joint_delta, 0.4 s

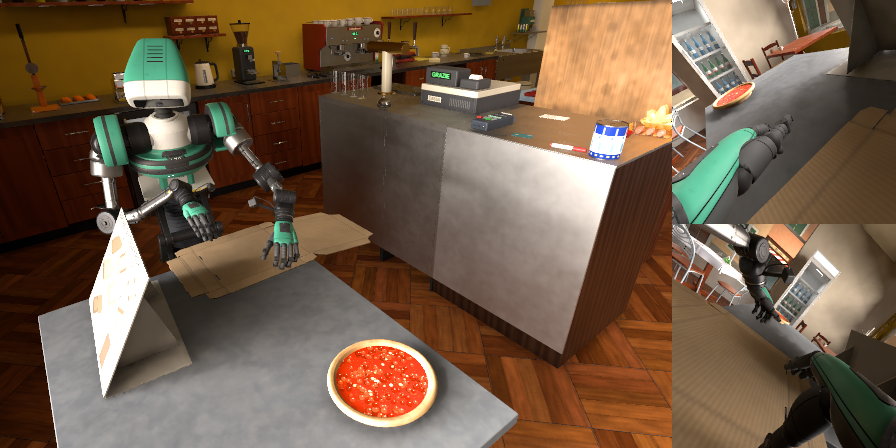R joints 18 13 -49 126 -28 -75 43, 461 19 835, 42 6 -90, 90 12 43, 96, tips 15 -12 123, 21 106 124, 4 106 125, -12 107 122, -28 104 102. L joints 57 21 -26 64 47 -57 2, 717 166 816, 8 -29 -95, -97 20 -14, 0, tips 64 -96 80, 23 -80 105, 5 -85 112, -14 -78 106, -32 -69 91. Torso joints 197. Base. Camera 1814 -182 1532, -79 41 -46, 47 88 -3

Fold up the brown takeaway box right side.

R488513486472479533535500t500500500i500500500m500500500r500500500l500500500 L478499501488509527476500t500500499i500500500m500500500r500500500l500500500
